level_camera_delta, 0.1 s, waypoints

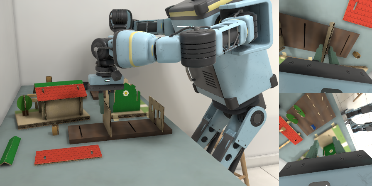R -90 181 1378, 1 100 0, 100 -1 -6, 47. L -110 290 927, 0 100 0, -96 0 -29, 20. Base. Camera 361, 0 24 97, 100 -1 0

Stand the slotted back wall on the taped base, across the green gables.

R496494537501471500500 L500499500500502499500 B500499500
